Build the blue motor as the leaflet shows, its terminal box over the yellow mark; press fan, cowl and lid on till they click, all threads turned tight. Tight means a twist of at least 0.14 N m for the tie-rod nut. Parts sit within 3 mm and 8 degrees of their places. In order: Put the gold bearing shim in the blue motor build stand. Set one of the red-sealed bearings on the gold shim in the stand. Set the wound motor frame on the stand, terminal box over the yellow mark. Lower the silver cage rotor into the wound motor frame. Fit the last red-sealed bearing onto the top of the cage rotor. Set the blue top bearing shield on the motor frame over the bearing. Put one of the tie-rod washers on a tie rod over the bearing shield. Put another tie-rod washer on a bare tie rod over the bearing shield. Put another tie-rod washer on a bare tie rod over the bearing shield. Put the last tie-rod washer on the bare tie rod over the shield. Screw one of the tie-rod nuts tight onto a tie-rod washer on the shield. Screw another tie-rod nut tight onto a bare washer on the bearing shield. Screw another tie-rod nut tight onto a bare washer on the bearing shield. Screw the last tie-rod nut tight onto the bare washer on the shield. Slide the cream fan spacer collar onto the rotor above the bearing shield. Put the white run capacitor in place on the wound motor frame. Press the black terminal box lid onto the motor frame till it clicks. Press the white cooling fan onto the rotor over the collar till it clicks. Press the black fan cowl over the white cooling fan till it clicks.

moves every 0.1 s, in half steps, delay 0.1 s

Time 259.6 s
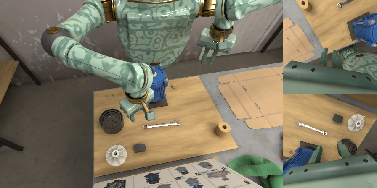C554 R495634314500600500417500445058e436577353 L564608367500600499411501546016e632547394

R505586422498558499500
R503572436496548498500
R502552455496534500500
R501526477497518501500
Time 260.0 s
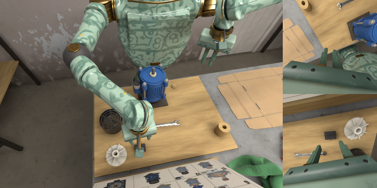C554 R496651298501600500402501481058e448588351 L564608367500600499411501546016e632547394

hold
R500502500
hold
hold
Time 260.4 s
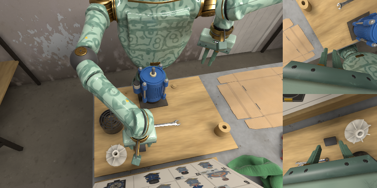C554 R496653296500600499401500486058e449588351 L564608367500600499411501546016e632547394

hold
R499520502500502500500
R497538501
R497536501498502499500
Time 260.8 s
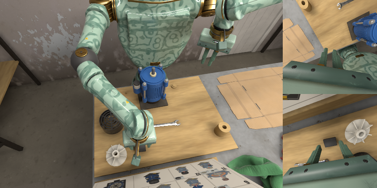C554 R496657296500600500401500487058e450591351 L564608367500600499411501546016e632547394

R499526502
R499514502
hold
hold
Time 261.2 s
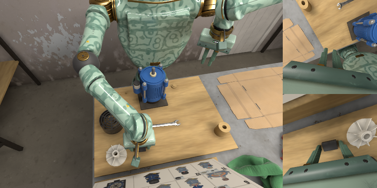C554 R496661296500600499401500488058e449593352 L564608367500600499411501546016e632547394

R500500500500500500460
R500498500500500500460
R499498502500500500460
R499498502500500500490
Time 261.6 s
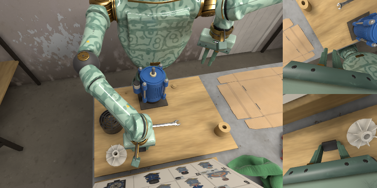C554 R496661296500600499401500488045e449593352 L564608367500600499411501546016e632547394

R500500500500500500490
R502500501500500500490
hold
hold
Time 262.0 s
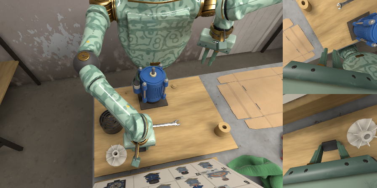C554 R496661296500600499401500488045e450593352 L564608367500600499411501546016e632547394

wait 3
R499472502
R499444506
R502418520
R504402536
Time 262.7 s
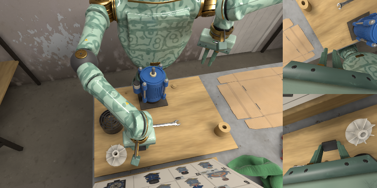C554 R496653297500600499401500488045e446587351 L564608367500600499411501546016e632547394

R504398552502498501500
R506404563
R507412575502498501500e464458508
R509418582
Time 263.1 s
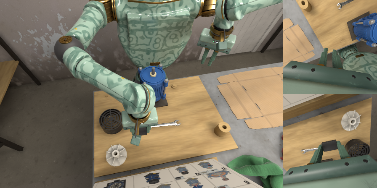C554 R498630311500600498401500486045e437575353 L564608367500600499411500546016e632547394

R510424589502498501500
R510428593
R510434598502498501500
R512440601
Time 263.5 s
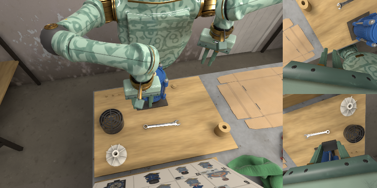C554 R499616328500600498401500485045e432567355 L564608367500600499411500546016e632547394

R513446603502498501500
R512450605502496501500
R513456608
R514462610503498499500
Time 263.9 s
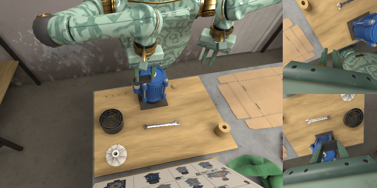C554 R503604353500600497401500483045e431561357 L564608367500600499411501546016e632547394

R513472612
R512486614502496501500
R513508608
R512534594e551538478
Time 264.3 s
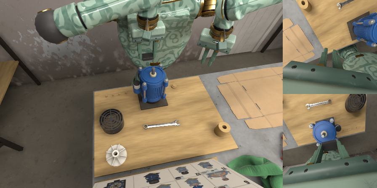C554 R505600374500600497402500481045e439561355 L564608367500600499411501546016e632547394

R506566563
R503586529503498499500
R502580512
R501560507
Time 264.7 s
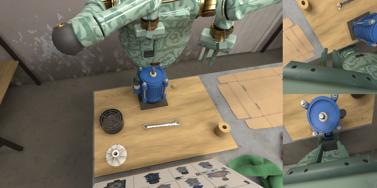C554 R506615385500600499402500481045e444573352 L564608367500600499411501546016e632547394

R500532504
hold
R500500500
hold
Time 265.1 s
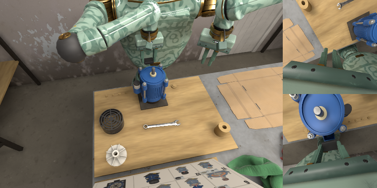C554 R506621386501600499402500480045e444576351 L564608367500600499411501546016e632547394

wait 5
R503512488502502501500
R506526476
R506534481
R503534493
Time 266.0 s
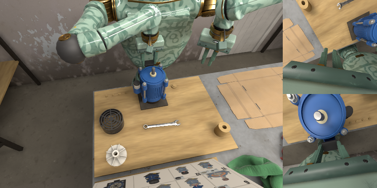C554 R507626382500600500402500481045e443578351 L564608367500600499411501546016e632547394

R501526498
R500516500
R499508502
R499506502
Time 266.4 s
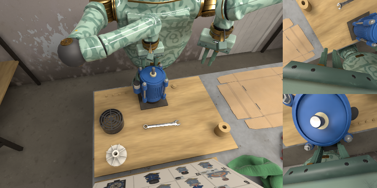C554 R508631382500600500402500481045e442581351 L564608367500600499411501546016e632547394

hold
hold
hold
R499506502
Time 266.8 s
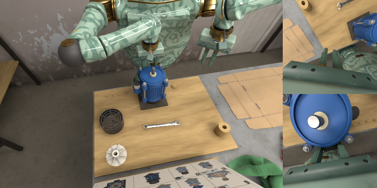C554 R508631382500600499402500481045e442581351 L564608367500600499411501546016e632547394

R499514502
R499518502
R501524503
R501526503
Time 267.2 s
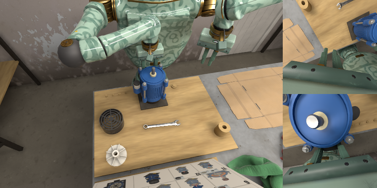C554 R507632382501600499402500481045e442582352 L564608367500600499411501546016e632547394

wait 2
R499518502
R499510502
R499502502
R501496503
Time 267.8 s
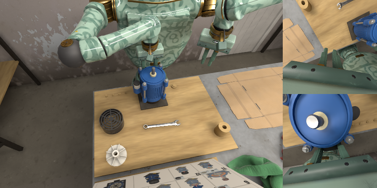C554 R507632382501600499402500481045e442582351 L564608367500600499411501546016e632547394

R501494503
hold
hold
R501494503502500501510
hold
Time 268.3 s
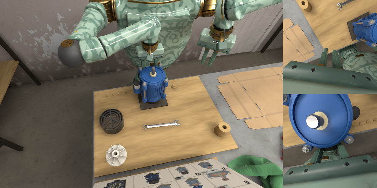C554 R508632382501600499402500481048e442581351 L564608367500600499411501546016e632547394

hold
hold
hold
hold
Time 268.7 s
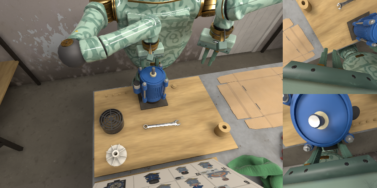C554 R508631382500600500402500481055e442581351 L564608367500600499411501546016e632547394

R499472502
R500442500
R500414500
R499396497
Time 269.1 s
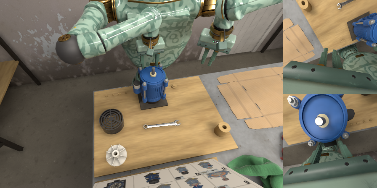C554 R508620382501600500402500481055e443574352 L564608367500600499411501546016e632547394

R494400489
R488418471
R476452440
R465484409
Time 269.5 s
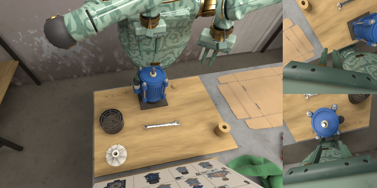C554 R505602375501600500402500481055e437562355 L564608367500600499411501546016e632547394

R460512396
R459530393
R460540396
R459546398497500501492
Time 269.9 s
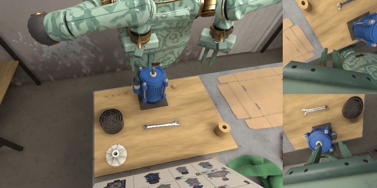C554 R496607352501600501402501481055e425564359 L564608367500600499411501546016e632547394

R461552398
R461554398498500499500
R462558401
R461560403497500501493
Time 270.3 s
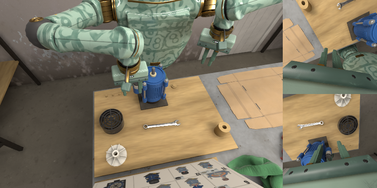C554 R487618330501600501402501481047e421569359 L564608367500600499411501546016e632547394

R463562404
R463564404
R464566406
R465570409
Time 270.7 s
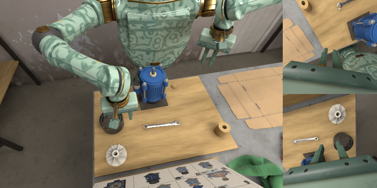C554 R479632309500600500402500481040e425575357 L564608367500600499411501546016e632547394

R466574412
R468574417
R475566437496498498500
R484552461
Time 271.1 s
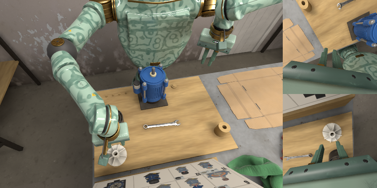C554 R472648291501600500402501481040e434584353 L564608367500600499411501546016e632547394

R493530482497500501500
R498512495
hold
hold
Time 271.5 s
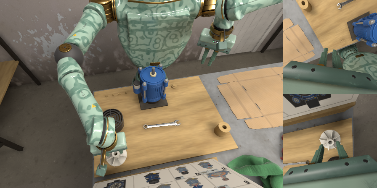C554 R471651290501600499402501481040e437586353 L564608367500600499411501546016e632547394

hold
R499520502
R497538503
R498538504
R499526502
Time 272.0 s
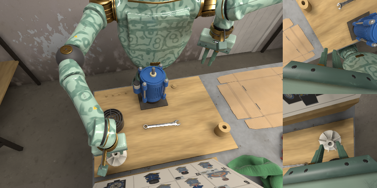C554 R471656290500600499402500481040e437589353 L564608367500600499411501546016e632547394

R499514502
R500504500
hold
hold
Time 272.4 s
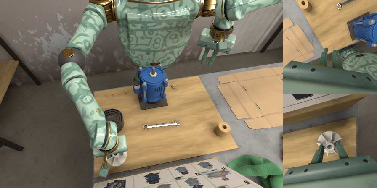C554 R471659290500600499402500481040e437591353 L564608367500600499411501546016e632547394

R499498502500500500460
hold
hold
hold
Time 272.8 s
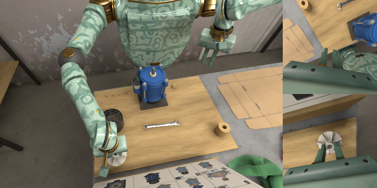C554 R471659290500600499402500481026e437591353 L564608367500600499411501546016e632547394

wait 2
R501472503500498500500
R505442509500494500500
R512418527500480500500
R519406547500466500500
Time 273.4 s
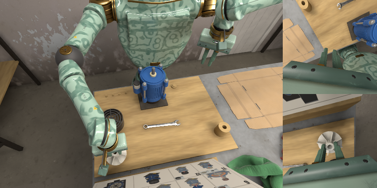C554 R472651291500600499403500477026e433584354 L564608367500600499411501546016e632547394

R525404563500454500500e460448511
R531412574502446501500
R537420581502442501500
R539424586502438501500
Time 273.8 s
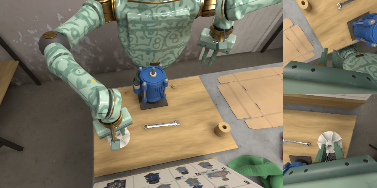C554 R478631305500600498417499444026e425573357 L564608367500600499411501546016e632547394

R540428591502434501500
R541432593502432501500
R541436593502430501500
R542440596503428499500
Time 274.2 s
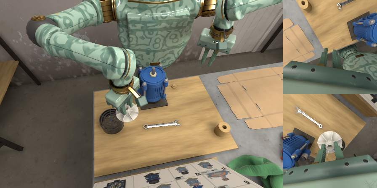C554 R487616324500600498454498411026e423563360 L564608367500600499411501546016e632547394

R545446598503426499500
R546450600502426501500
R545456599502426501500
R544466597502428501500
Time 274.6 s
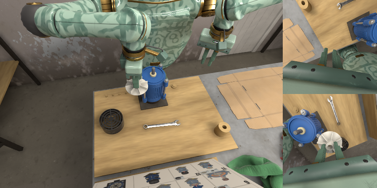C554 R496605345500600498507498400026e426554361 L564608367500600499411501546016e632547394

R533486575502444501500
R523502549502462501500
R513506525503480499500
R505502509
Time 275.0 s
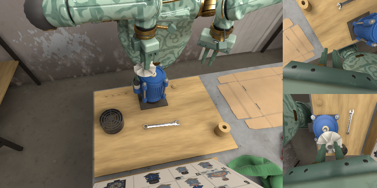C554 R503602359500600498543499410026e431552360 L564608367500600499411501546016e632547394

hold
hold
hold
hold
R499500502
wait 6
R521500511
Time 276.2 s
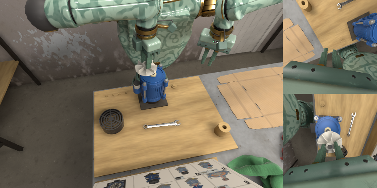C554 R503603360501600499544499410026e431553360 L564608367500600499411501546016e632547394

R539500521501500503500
R539506521
R529514514
R514518508
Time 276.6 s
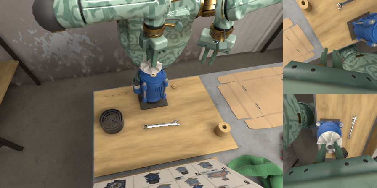C554 R510604363499600499544500410026e439553357 L565608367500600499411501546016e632547394

R505518504
R501528503
R499538502
R499534502
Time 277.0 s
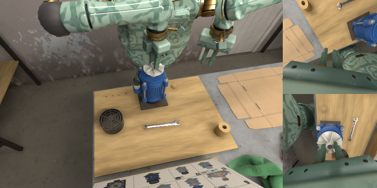C554 R511611364499600500544500410026e440556356 L564608367500600499411501546016e632547394

R499524502
R499512502
hold
hold
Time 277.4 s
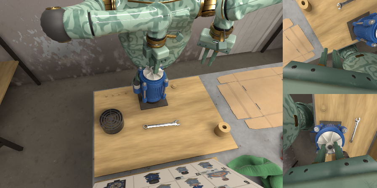C554 R511614364499600500544500410026e440558355 L564608367500600499411501546016e632547394

hold
R500506500
R500514500
R500518500
R500524500
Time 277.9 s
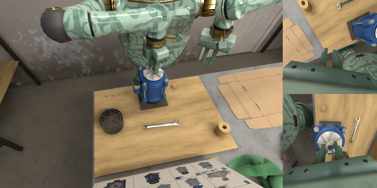C554 R511615364500600499544499410026e440559355 L564608367500600499411501546016e632547394

R500526500
hold
hold
R499518502
R499510502
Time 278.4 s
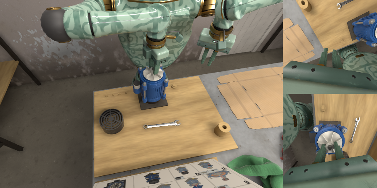C554 R511615364500600499544499410026e440559355 L564608367500600499411501546016e632547394

R500502500
R499496502
hold
R499494502502498501500
hold
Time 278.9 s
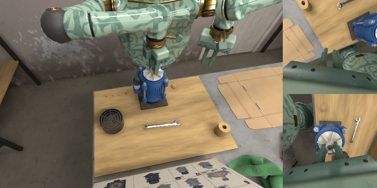C554 R511615364499600500544500410026e440559355 L564608367500600499411501546016e632547394

hold
R499494502500500500511
hold
R499496502
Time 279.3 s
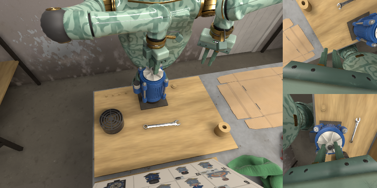C554 R511614364500600499545499410037e440558355 L564608367500600499411501546016e632547394

hold
hold
hold
hold
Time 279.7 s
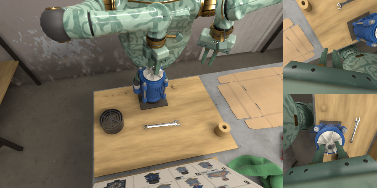C554 R511614364500600500545500410037e440558355 L564608367500600499411501546016e632547394

R500474500
R497448497500500500507
R482444486
R462460473500500500519
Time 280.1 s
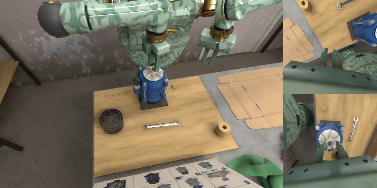C554 R510606362500600500545500410044e438553357 L565608367500600499411501546016e632547394

R439494454
R425530442500500500512
R422552438
R426564440500500500512
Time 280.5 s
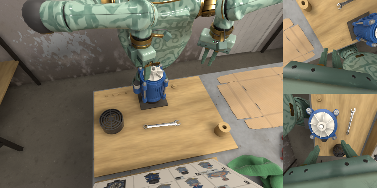C554 R495610351500600500544500410070e423557361 L564608367500600499411501546016e632547394

R428570443
R430572444497500501512
R430574444
R431578447498500499510
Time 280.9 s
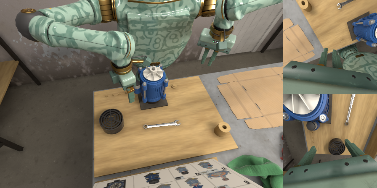C554 R479626338500600499545499410094e412566365 L564608367500600499411501546016e632547394

R435578448
R439576450500500500506
R450562459
R463544474
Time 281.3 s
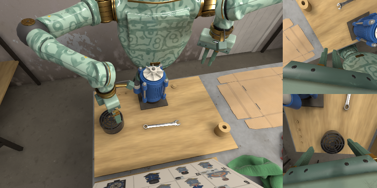C554 R466642327500600500545500411110e407574368 L564608367500600499411501546016e632547394

R482522486497502501500
R495506496
R500500500
hold
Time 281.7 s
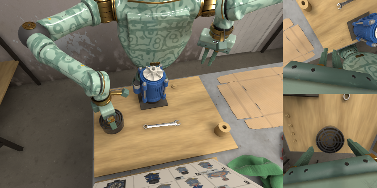C554 R463645325500600499544499410110e406575368 L564608367500600499411501546016e632547394

hold
hold
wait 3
R502516501
R502534501
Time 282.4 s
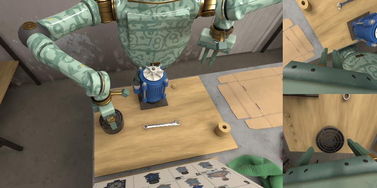C554 R463646325500600499544499410110e406576368 L564608367500600499411501546016e632547394

R500542500
R500540500
R499530502
R499520502
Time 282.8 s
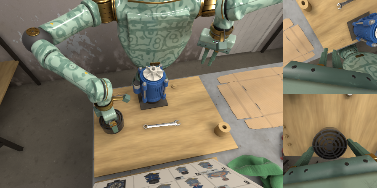C554 R463655325500600499544499410110e407580367 L564608367500600499411501546016e632547394

R500510500
hold
hold
R501498503501500498480
